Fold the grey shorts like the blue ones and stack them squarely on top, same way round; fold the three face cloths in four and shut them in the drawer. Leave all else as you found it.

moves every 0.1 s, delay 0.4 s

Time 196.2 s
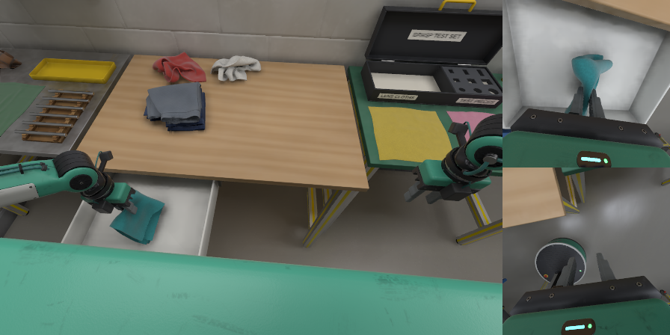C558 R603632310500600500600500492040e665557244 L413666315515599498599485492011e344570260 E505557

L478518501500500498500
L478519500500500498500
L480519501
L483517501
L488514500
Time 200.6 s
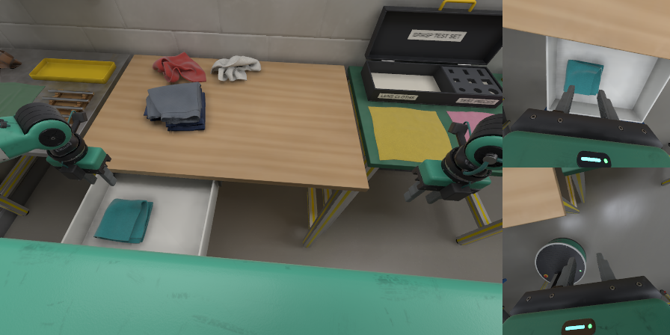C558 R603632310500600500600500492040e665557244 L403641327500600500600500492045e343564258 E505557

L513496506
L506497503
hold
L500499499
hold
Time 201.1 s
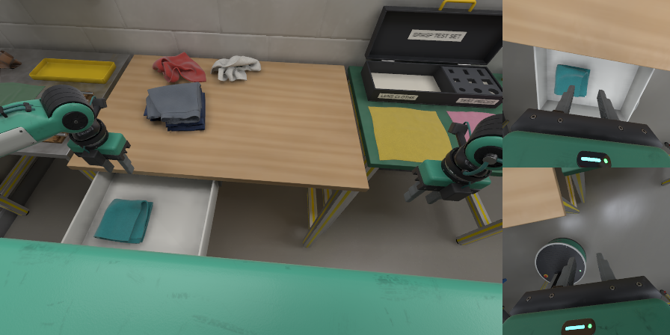C558 R603632310500600500600500492040e665557243 L415637333500600500600500492045e347572269 E505557

hold
B505501500
B515501500
B526502500
B536503500
B545505499
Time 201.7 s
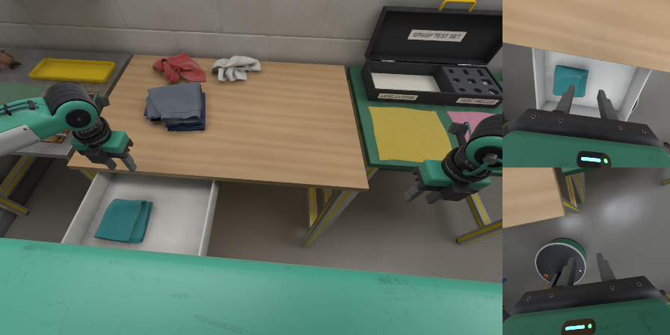C558 R603632310500600500600500492040e665557243 L416636334500600500600500492045e347573271 E505557

B552505499
B557505500
B561506500
B562506500
B562506499
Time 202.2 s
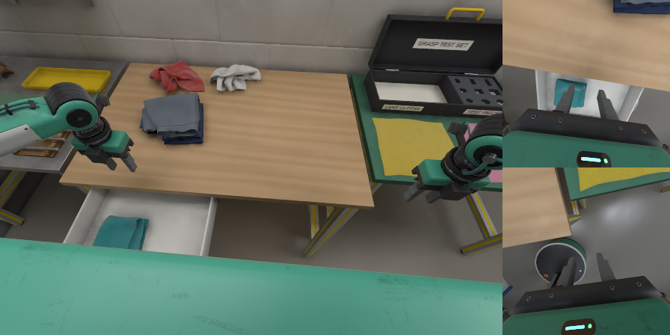C558 R603632311500600500600500492040e665557242 L416636334500600500600500492045e347573269 E505557

B559505499
B556505500
B549505500
B541504500
B532503500
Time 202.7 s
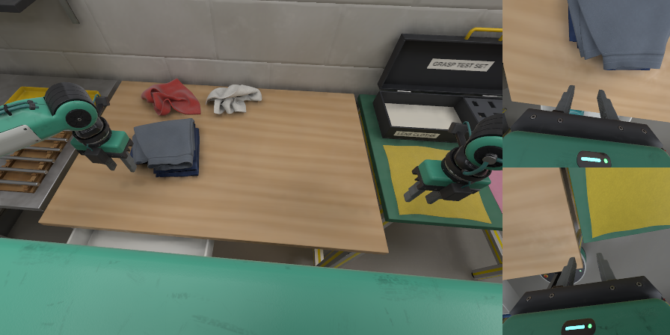C558 R603632310500600500600500492040e665557243 L416636333500600500600500492045e347573271 E505557

B522502500
B511501499
hold
hold
hold
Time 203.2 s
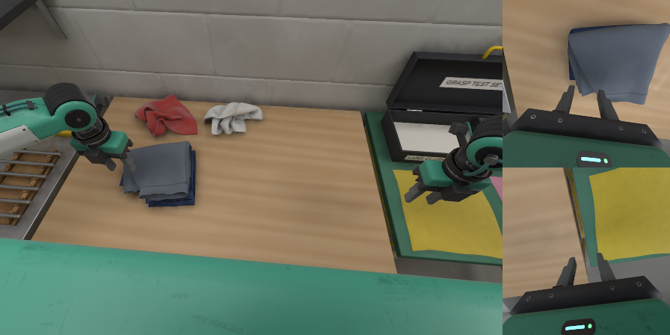C558 R603632309500600500600500492040e665557241 L416636333500600500600500492045e347573269 E505557

hold
R494500505 L504500507
R486499509 L508499514
R478499515 L514499523
R471500520 L518500529
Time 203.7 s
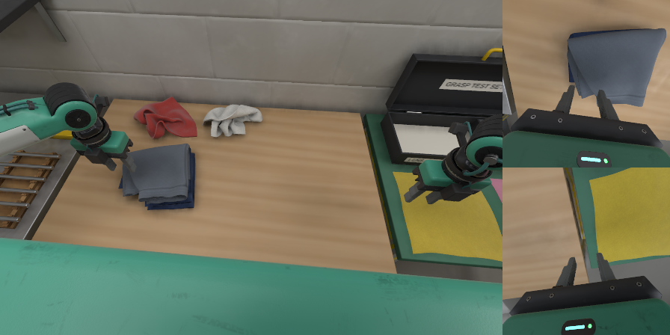C558 R603632310500600501600500492040e665557244 L416636334500600500600500492045e347573271 E505557

R466500524 L520500533
R463499526500500500504 L521499534
R462499526e479500552 L521499533
R462500526500500500497e477499550 L520499532
R462500526e474500548 L519499530
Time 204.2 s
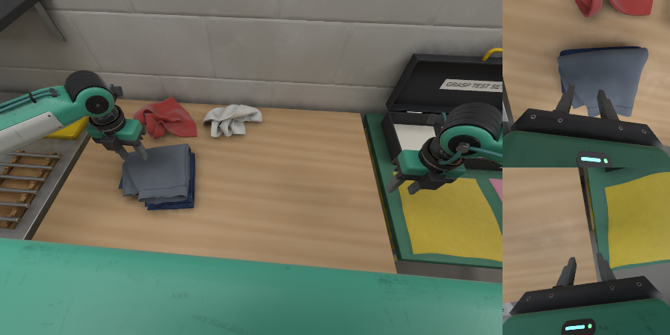C558 R592632318500600500600500492040e662557256 L422636344500600499600500492045e352579280 E505557

R463500526e473501544 L518499529
R463500526 L517499527
R462500526 L516499525
R462500525 L514499522
R462500526500499501505 L513499520
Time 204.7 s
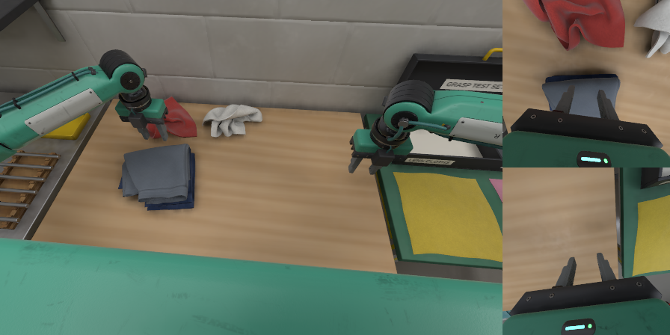C558 R572633332501600500600499492041e651558282 L432636362500600499600500492045e364586297 E505557

R463501526 L511499518
R463502526501500501497 L510499516
R462501526e462501529 L509499513
R462501526 L508499510500500500503e512498511
R462500526500500500500 L505499508
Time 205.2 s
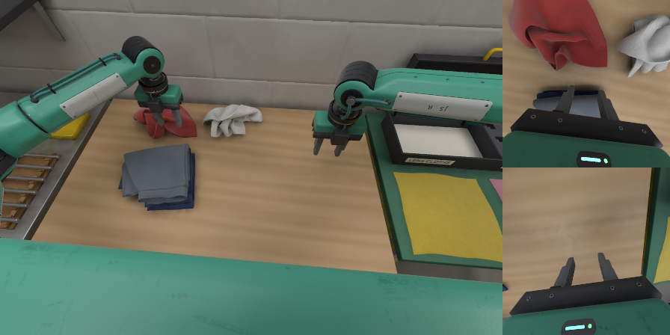C558 R552633347500600499600500493046e634559302 L440636375500600499600500492045e375589307 E505557

R463501525 L504498506501499500500
R463502525 L503499502501499500496
R463502526
R463503526501500500504
R463504526 L500499499500500500506
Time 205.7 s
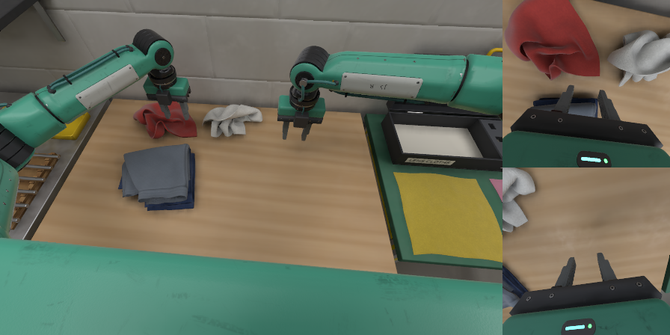C558 R532635361500600499600500492043e614560317 L444636381500600499600500492048e381588313 E505557

R463505526501500501497
R463506526 L501499499
R465505524
R468505522
R476504517
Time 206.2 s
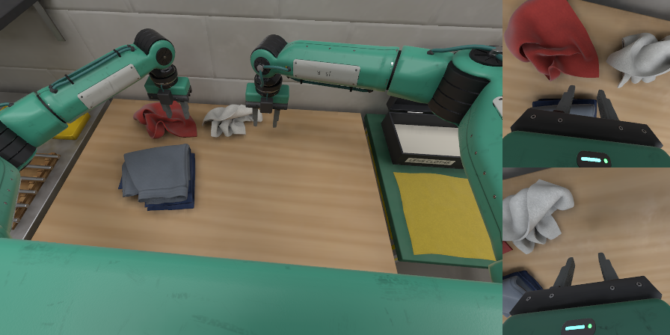C558 R511637375500600499600500492046e591563326 L444636382500600500600500493044e382588313 E505557

R484503511
R493500506
hold
hold
hold
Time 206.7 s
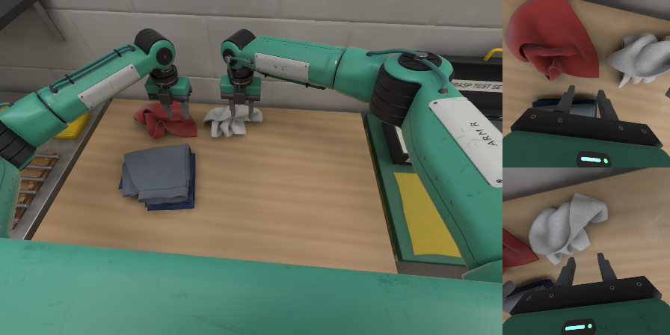C558 R495640386500600499600500492043e568567329 L445637382500600500600500493044e383588313 E505557

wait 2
R502499499
R503499498 L501498499
R503499498
hold
R501499499
